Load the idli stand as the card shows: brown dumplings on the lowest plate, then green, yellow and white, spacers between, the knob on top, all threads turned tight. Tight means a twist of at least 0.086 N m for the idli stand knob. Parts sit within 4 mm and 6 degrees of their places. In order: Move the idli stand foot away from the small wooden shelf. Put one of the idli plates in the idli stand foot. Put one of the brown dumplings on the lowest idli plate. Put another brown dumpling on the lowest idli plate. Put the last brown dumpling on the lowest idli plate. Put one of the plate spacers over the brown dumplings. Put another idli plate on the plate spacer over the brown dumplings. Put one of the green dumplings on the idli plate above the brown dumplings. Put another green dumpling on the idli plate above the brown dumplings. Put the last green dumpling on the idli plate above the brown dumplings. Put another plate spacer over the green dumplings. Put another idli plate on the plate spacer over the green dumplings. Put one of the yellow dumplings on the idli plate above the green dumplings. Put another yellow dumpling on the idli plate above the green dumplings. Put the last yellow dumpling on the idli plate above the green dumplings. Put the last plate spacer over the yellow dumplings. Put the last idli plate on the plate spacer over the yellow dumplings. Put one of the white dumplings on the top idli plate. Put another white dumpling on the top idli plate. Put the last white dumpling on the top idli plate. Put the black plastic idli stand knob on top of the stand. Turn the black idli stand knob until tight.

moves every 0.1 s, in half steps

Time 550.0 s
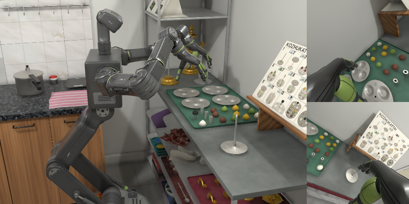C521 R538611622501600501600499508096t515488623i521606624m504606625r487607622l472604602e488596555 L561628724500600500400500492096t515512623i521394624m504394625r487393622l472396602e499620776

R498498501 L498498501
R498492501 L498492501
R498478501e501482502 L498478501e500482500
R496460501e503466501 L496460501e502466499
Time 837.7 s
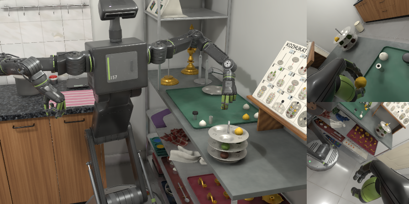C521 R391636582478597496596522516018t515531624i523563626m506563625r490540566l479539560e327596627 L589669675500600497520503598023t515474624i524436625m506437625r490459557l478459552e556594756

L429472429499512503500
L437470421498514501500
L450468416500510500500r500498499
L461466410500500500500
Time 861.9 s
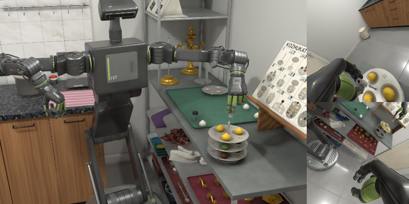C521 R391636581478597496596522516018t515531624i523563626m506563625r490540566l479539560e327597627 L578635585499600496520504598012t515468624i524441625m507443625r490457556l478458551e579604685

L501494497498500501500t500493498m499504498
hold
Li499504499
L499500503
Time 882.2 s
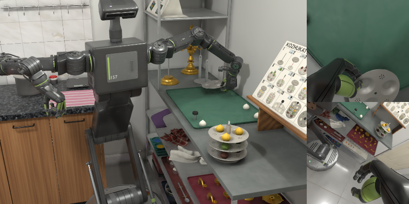C521 R391636582478597496596522516018t515531624i523563626m506563625r490540566l479539560e327596627 L606675774470544585485410541000t517456621i523443624m506445624r490459557l478459551e558591753

L503474486520500507500
L502484493512500504500
Lm500512495r499498499
hold
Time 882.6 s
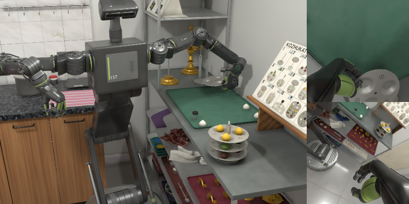C521 R391636582478597496596522516018t515531624i523563626m506563625r490540566l479539560e327596627 L607672773468535588488406533000t517456622i524443624m504445624r490458556l478458551e561591751

hold
hold
hold
hold
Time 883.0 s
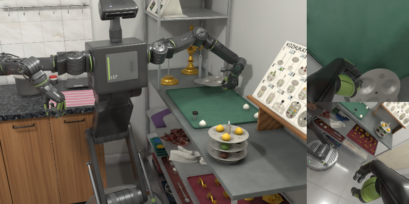C521 R391636582478597496596522516018t515531624i523563626m506563625r490540566l479539560e327596627 L607672773468535588488406533000t517456622i524443624m504446624r489457555l478458551e561591750

L497496499
hold
L497496499503500501500t500479490m501510494
hold
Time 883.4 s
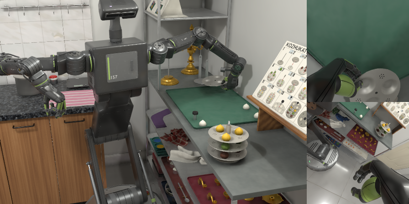C521 R391636582478597496596522516018t515531624i523563626m506563625r490540566l479539560e327596627 L606672773468535588488406533000t517456622i524443624m504446624r489457555l478458551e561590751

L498496494
L493494481500496500500
L486490465500490500500
L475486441500482500500
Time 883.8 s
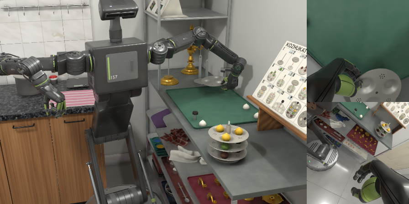C521 R391636582478597496596522516018t515531624i523563626m506563625r490540566l479539560e327596627 L605671771467535588487406532000t517456622i524443624m505446624r489457555l478458551e561590751

L465482421498474501500
L460480408498472501500t499479489
L459480404498470501500
L459478404500470500500
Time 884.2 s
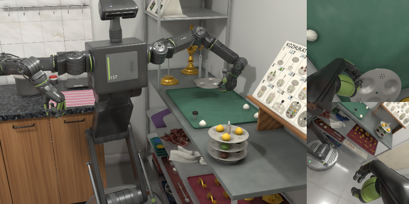C521 R391636582478597496596522516018t515531624i523563626m506563625r490540566l479539560e327596627 L596667751449536578480407531000t517456622i524443624m505446624r489457555l478458551e560589750

L459478404500470500500
L459478404498468501500
L459480404499468503500e505512496
L459480406499470503500e507516495
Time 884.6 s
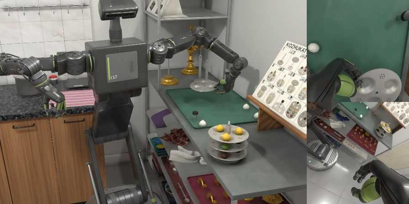C521 R391636582478597496596522516018t515531624i523563626m506563625r490540566l479539560e327596627 L587663731433537564473407526000t517456622i524443624m505446624r489457555l478458551e561590750

L459478406498470501500
L458478407498468501500
L457478405498468501500
L458476407498468501500
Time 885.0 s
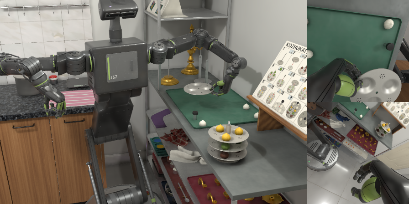C521 R391636582478597496596522516018t515531624i523563626m506563625r490540566l479539560e327596627 L579660713422539550468408522000t517456622i524443624m505446624r489457555l478458551e563592748

L458476409498468501500t498479489m500511493
L458478409498468501500
L458478409498468501500
L458476407498466501500
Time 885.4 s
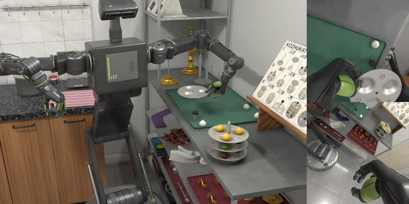C521 R391636582478597496596522516018t515531624i523563626m506563625r490540566l479539560e327596627 L568655690412540527463408515000t517456622i524443624m505445624r489457555l478458551e565594745

L458474407498466501500
L458476409498468501500
L458476409498470501500
L458476407496472501500
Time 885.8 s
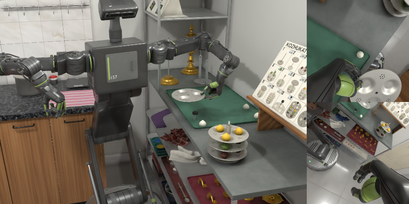C521 R391636582478597496596522516018t515531624i523563626m506563625r490540566l479539560e327596627 L560650672409540508460409508000t517456622i524443624m505445624r489457555l478458551e568596741

L458476409496476501500
L456474410498478501500
L456474410498476501500
L458474407496476500500
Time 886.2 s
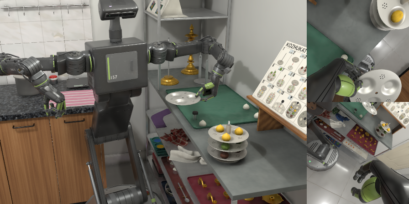C521 R391636582478597496596522516018t515531624i523563626m506563625r490540566l479539560e327596627 L550645651409540491459409503000t517456622i524443624m505445624r489457555l478458551e574600732

L458474409496478500500
L456474410496478501500
L456474410496476501500
L458472409496476501500e518510424
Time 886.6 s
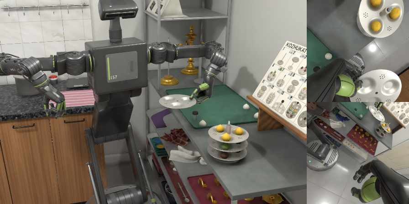C521 R391636582478597496596522516018t515531624i523563626m506563625r490540566l479539560e327596627 L540639628413540473459409498000t517456622i524443624m505445624r489457555l478458551e578605717

L456472410496476501500
L456470410496476500500
L457472411496476500500
L460472415497476499500
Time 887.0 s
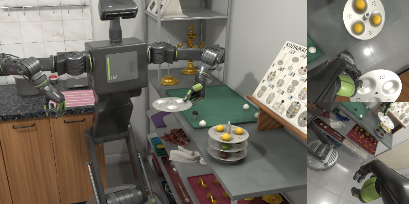C521 R391636582478597496596522516018t515531624i523563626m506563625r490540566l479539560e327596627 L531634607419540457459409493000t517456622i524443624m505445624r489457555l478458551e580606699

L463474422498478501500
L471478441496482501500
L480486465496488501500
L492490486
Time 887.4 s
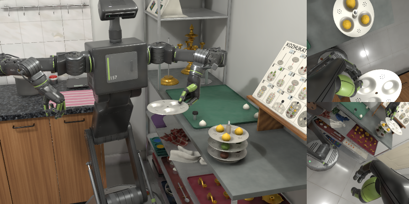C521 R391637581478597496596522516018t515531624i523563626m506563625r490540566l479539560e327596627 L525630593425539447461409489000t517456622i524443624m505445624r489457555l478458551e579606685

L499494498
hold
hold
L501498502498500501500t497479489m500512494
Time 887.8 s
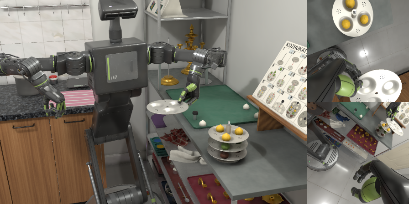C521 R391636582478597496596522516018t515531624i523563626m506563625r490540566l479539560e327596627 L524629593425539446461409489000t517456622i524443624m505445624r489457555l478458551e579606684

hold
B501499502
L500498504 B503496506
Lm498511494 B505491513
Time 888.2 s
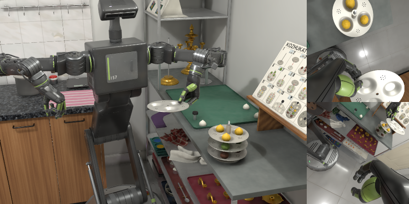C521 R392636581478597496596522517018t515531624i523563626m506563625r490540566l479539560e327596626 L525629593425538445461409489000t516456622i524443624m507445624r489457555l478458551e579606685

B508485521
B511480528
Lm500512494 B515476535
B518472541
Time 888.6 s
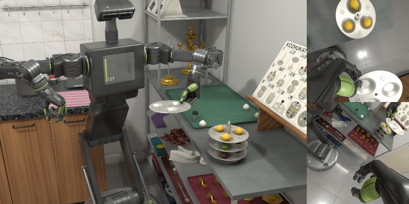C521 R395636569478597494594522524018t515531624i523563626m506563625r490540566l479539560e327596609 L527629592430538440462409486000t515456622i524443624m506445624r489457555l478458551e573606688

B520467548
B523463554
B525460559
B528457564
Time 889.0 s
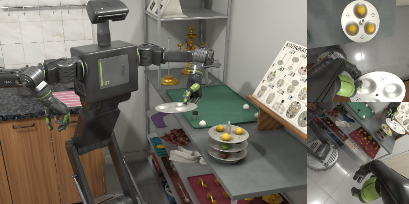C521 R403636550479597491590522537018t515531624i523563626m506563625r490540566l479539560e331596575 L530629590439538431464409481000t515456622i524444624m507445625r489457555l478458551e562606692

B530454569
Lt500479489 B532451573
B534449576
B536447580
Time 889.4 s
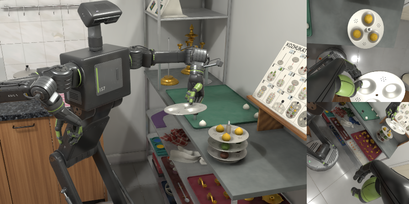C521 R422636519482597487579522557018t515531624i523563626m506563625r490540566l479539560e345596531 L537629589457538418470409473000t516456622i524444624m507445624r489457555l478458551e545606695

B536446581
B538444584
B539443585
B538443585
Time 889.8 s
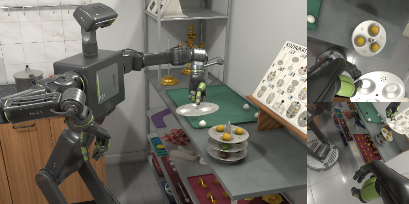C521 R451636493486598483563522575018t515531624i523563626m506563625r490540566l479539560e372596485 L544629588478538410477409466000t516456622i524444624m507445624r489457555l478458551e527606693

B538443585
B538444585
B538445584
B537445582
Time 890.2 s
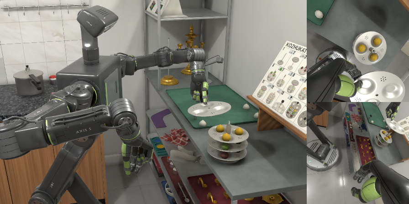C521 R480637476490598480544522587018t515531624i523563626m506563625r490540566l479539560e411597448 L551629590499538408485409462000t516456622i524444624m508445624r489457555l478458551e508606688

B535446580
B533449576
Lt501478489i498509497m498512493 B532452573
B530455568
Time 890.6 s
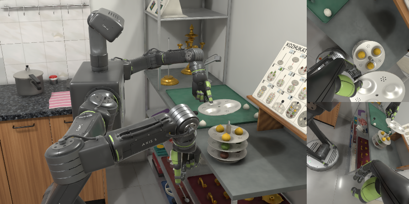C521 R520637465495598478520522595018t515531624i523563626m506563625r490540566l479539560e454597422 L558629593523539411495409460000t516456622i524444624m507445624r489457555l478458551e493606678

B528457564
B526460559
B523463553
B520468546
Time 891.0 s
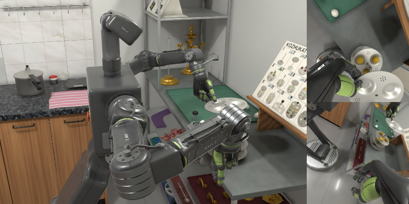C521 R548637464499597478503522597018t515531624i523563626m506563625r490540566l479539560e490596410 L563629597538538416503409460000t516456622i524443625m507445624r489457555l478458551e483606669

B517472541
B514477535
B511482528
B508486520
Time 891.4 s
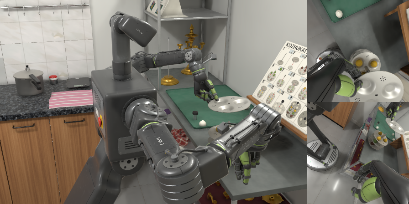C521 R564637465502597478493522597018t515531624i523563626m506563625r490540566l479539560e512596406 L565629599547538421507409460000t516456622i524443625m507445624r489457555l478458551e478606662

B505490513
B503496506
hold
hold
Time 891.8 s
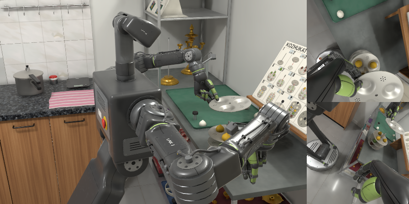C521 R568637466502598478490522597018t515531624i523563626m506563625r490540566l479539560e518596405 L565629600549538422508409460000t516456622i524443625m507445624r489457555l478458551e477606661

Lt501479489m498513493
hold
hold
L498514501500496504500
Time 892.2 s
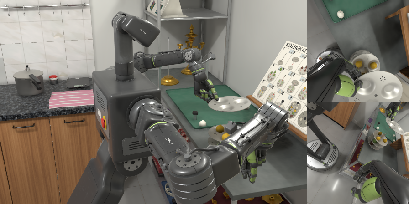C521 R568636466503597478490522597018t515531624i523563626m506563625r490540566l479539560e518596405 L565629600549538422508409460000t516456622i523443625m506445624r489457555l478458551e477606661

L495532504500492511500
L494552507499486515500
L494562507500484517500
L493554505500490511500
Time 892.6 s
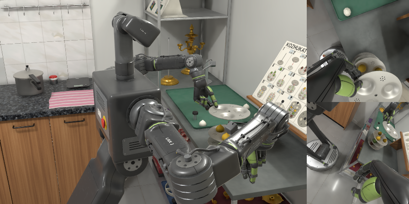C521 R568636466502597478490522597018t515531624i523563626m506563625r490540566l479539560e518596405 L565640601551544426521410461000t516456622i523443625m506445624r489457555l478458551e478608660

L495540504
L496526501
L498518501
L497510499500500500500
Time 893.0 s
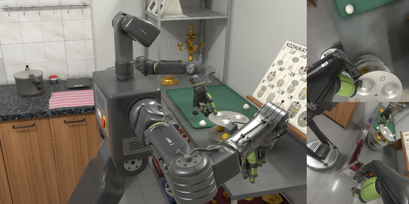C521 R568636466502597478490522597018t515531624i523563626m506563625r490540566l479539560e518596405 L564647602552545427523411462000t516456622i523443625m506445624r489457555l478458551e477611660

L499504498
L499502496
L499502498
L499502496
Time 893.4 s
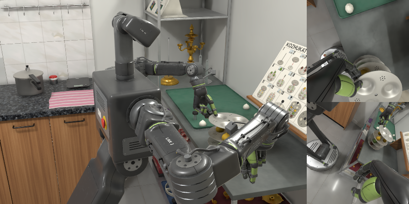C521 R568636466502597478490522597018t515531624i523563626m506563625r490540566l479539560e518596405 L565648601551545427523411461000t516456622i523443625m506445624r489457555l478458551e478611660

L499502496t502478488i498510496m499513492
L497502497
L497502499
L498504501
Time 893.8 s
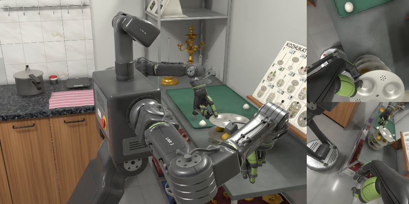C521 R568636466502597478490522597018t515531624i523563626m506563625r490540566l479539560e518596405 L565649600551545427523411461000t517456622i523443625m508445624r489457555l478458551e478612660

L497504503
hold
L497498503
hold
hold
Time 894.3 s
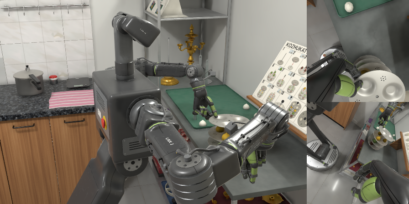C521 R568636466502597478490522597018t515531624i523563626m506563625r490540566l479539560e518596405 L565650601551545427523411461000t517456622i523443625m508445624r489457555l478458551e478612660

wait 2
L496498501
L495498504
hold
L496498501
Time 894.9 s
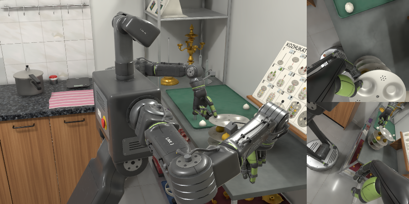C521 R568636466502597478490522597018t515531624i523563626m506563625r490540566l479539560e518596405 L564650601552545427523411462000t517456622i523443625m508445624r489457555l478458551e478612660

hold
hold
L497488497506502500500
L499476496511502502500
L500472494513504501500
